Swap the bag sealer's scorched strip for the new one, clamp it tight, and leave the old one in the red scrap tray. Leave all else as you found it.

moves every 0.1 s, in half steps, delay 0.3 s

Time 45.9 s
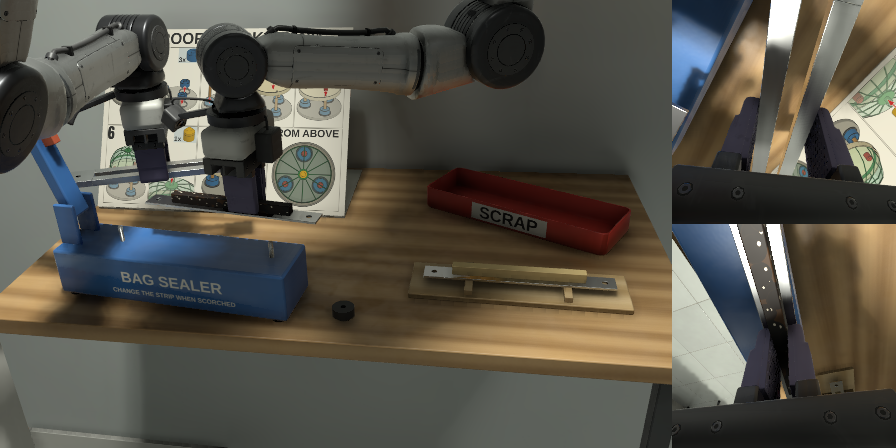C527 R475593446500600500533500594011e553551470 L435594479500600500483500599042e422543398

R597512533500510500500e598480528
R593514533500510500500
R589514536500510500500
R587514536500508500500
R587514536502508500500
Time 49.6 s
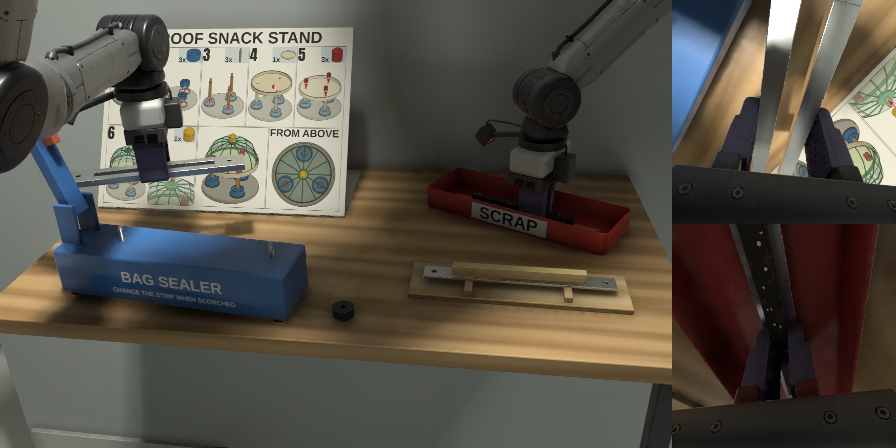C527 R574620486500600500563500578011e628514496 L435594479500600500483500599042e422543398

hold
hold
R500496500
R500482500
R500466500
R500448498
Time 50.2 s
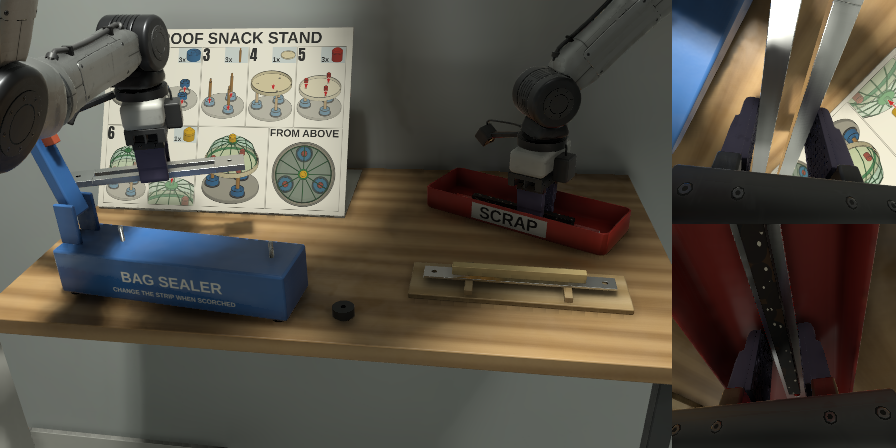C527 R574620486500600500563500578026e628514496 L435594479500600500483500599042e422543398

R496440490500498500512
R488448465500490500500
R481466436500482500500
R475484411500476500500
R472494403500472500500
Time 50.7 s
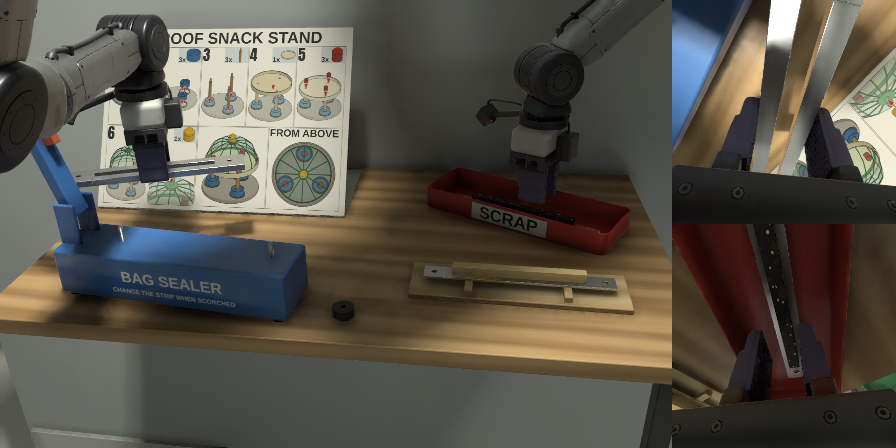C527 R573611485500600500563500578026e632509498 L435594479500600500483500599042e422543398

R471500401500470500500
R471502399500470500500e480540451
R473502401500472500500e478538451
R473502409500474500500e476536453
R477500423500478500500
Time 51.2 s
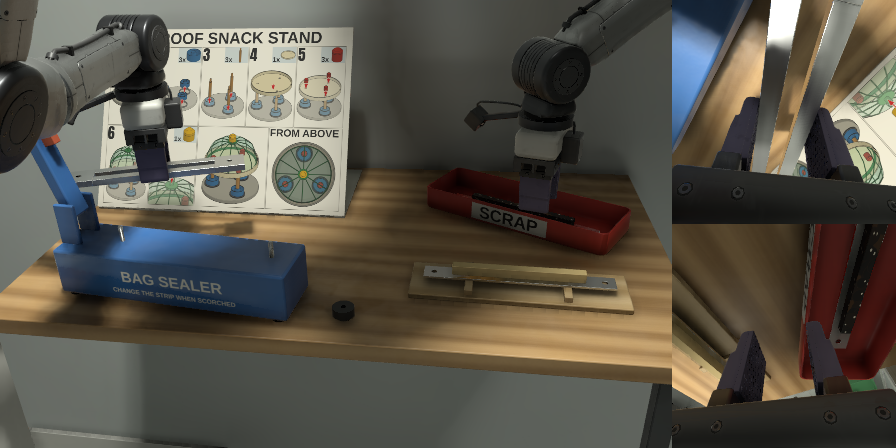C527 R568606464500600500545500589038e631514489 L435594479500600500483500599042e422543398

R482500438500482500500
R488500455500486500500
R491500471500490500500
R496500487
hold
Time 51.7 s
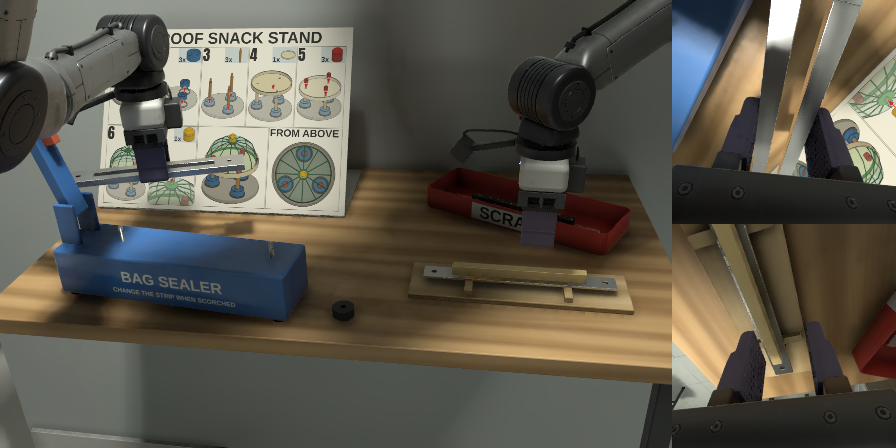C527 R562606442500600500525500597038e625522477 L435594478500600500483500599042e422543398

hold
R500500500
R500504500500500500486
R502518498
R502532498
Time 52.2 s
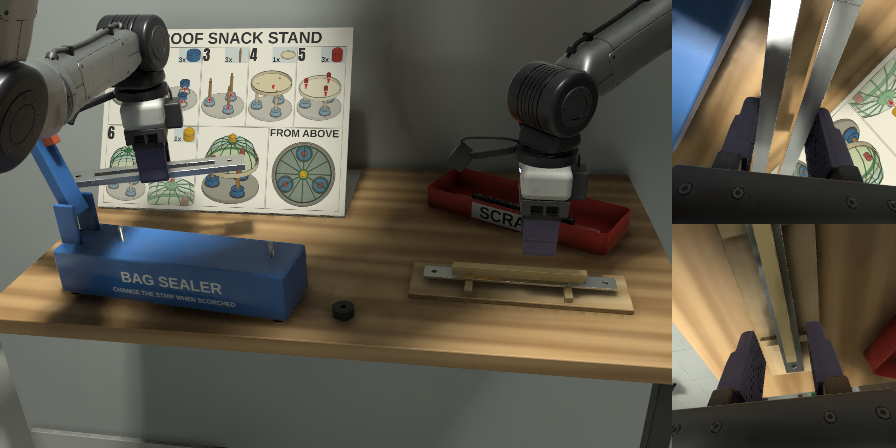C527 R561606438500600500520500598038e624524475 L435594479500600500483500599042e422543398

R502538500
R502538502
R502534500
R500528498
R500516500
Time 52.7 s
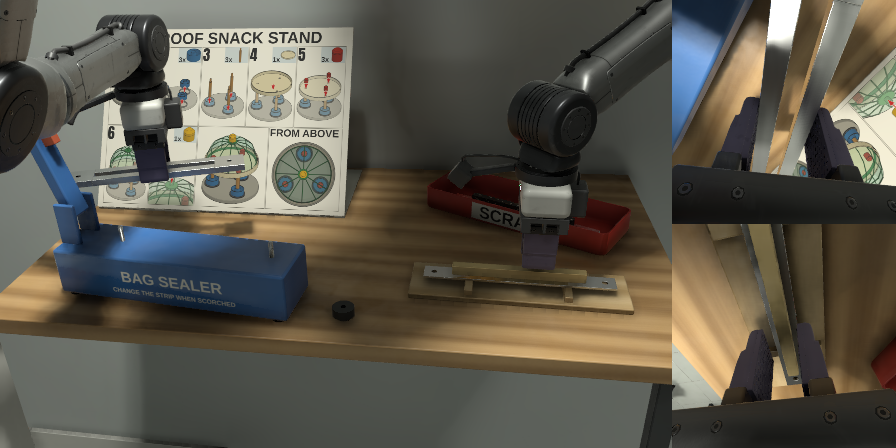C527 R562613438500600501520499598024e623525474 L435594478500600500483500599042e422543398

R500506502
hold
R500500500498500500482
hold
hold
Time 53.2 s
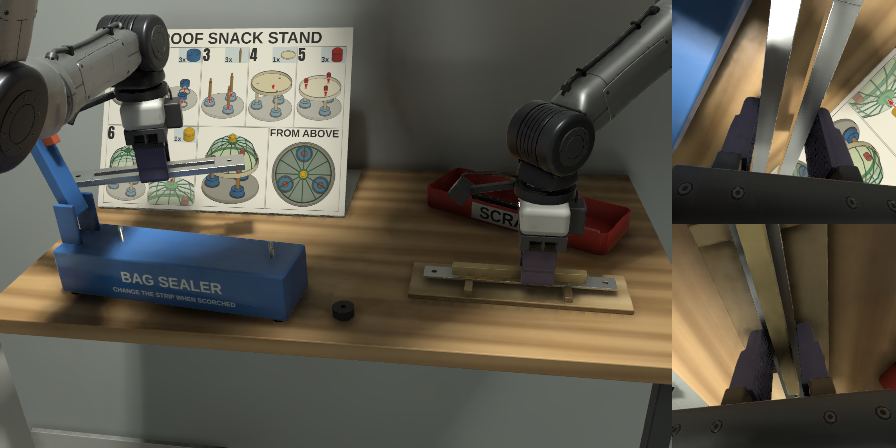C527 R562617438500600500520500598024e621527473 L435594479500600500483500599042e422543398

hold
hold
R500500500
hold
hold
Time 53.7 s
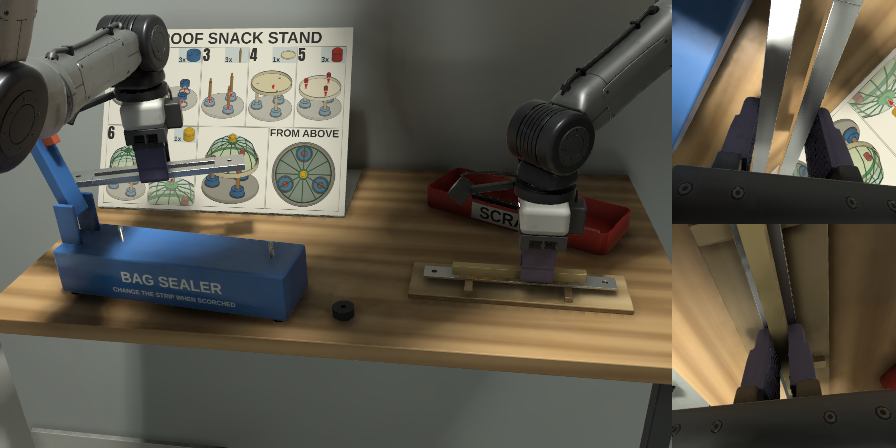C527 R562617438500600499520500598011e621527473 L435594479500600500483500599042e422543398

R500480500
R500460500
R500442500
R500432500
R498428500e520480509
R490430500e513486508
R462440502502502500500e493506495
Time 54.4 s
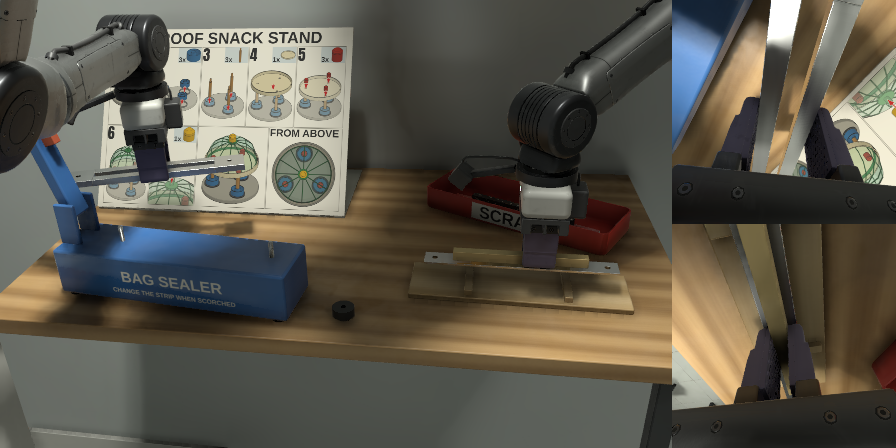C527 R562611438500600499520501598011e623525474 L435594479500600500483500599042e422543398

R430456504
R403476504500502500500
R391492506500502500500
R384500509500502500500
R384502507500502500500
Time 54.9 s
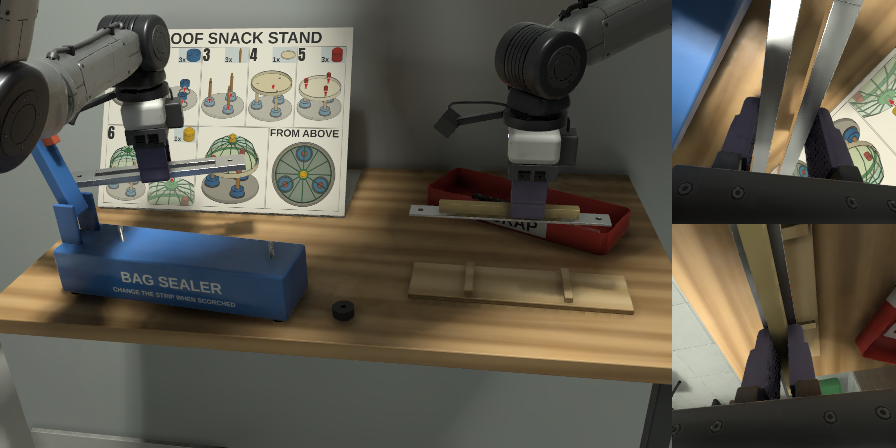C527 R557595438500600500521500598011e624524473 L436594479500600500483500599042e422543398

R386500507500502502500e405556477
R386498507500504502500e402550482
R386498509
R384498509
R386500507500502500500
